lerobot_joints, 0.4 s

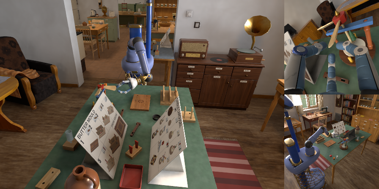R joints -16 68 9 72 -98 81 -70, 707 -24 188, 50 -85 -17, -48 -10 -87, 26, tips 0 -21 146, 18 10 147, -18 11 147. Torso joints 573. Base. Camera 1867 270 801, -87 -8 -49, -10 99 1
{"j1.pos": -15.5, "j2.pos": 68.0, "j3.pos": 8.7, "j4.pos": 71.7, "j5.pos": -97.7, "j6.pos": 81.2, "j7.pos": -69.9, "grip.pos": 18, "thumb_x.pos": 0.0, "thumb_y.pos": -21.0, "thumb_z.pos": 146.2, "index_x.pos": 17.8, "index_y.pos": 10.1, "index_z.pos": 146.6, "middle_x.pos": -17.9, "middle_y.pos": 10.7, "middle_z.pos": 146.6, "t1.pos": 572.7, "forward.pos": 0.0, "left.pos": 0.0, "turn_left.pos": 0.0}

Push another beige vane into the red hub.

{"j1.pos": -9.0, "j2.pos": 56.4, "j3.pos": 16.9, "j4.pos": 79.6, "j5.pos": -87.0, "j6.pos": 73.1, "j7.pos": -60.4, "grip.pos": 18, "thumb_x.pos": 0.0, "thumb_y.pos": -21.1, "thumb_z.pos": 146.2, "index_x.pos": 18.1, "index_y.pos": 10.2, "index_z.pos": 146.7, "middle_x.pos": -17.7, "middle_y.pos": 10.8, "middle_z.pos": 146.6, "t1.pos": 572.7, "forward.pos": -0.1, "left.pos": -0.1, "turn_left.pos": 0.0}
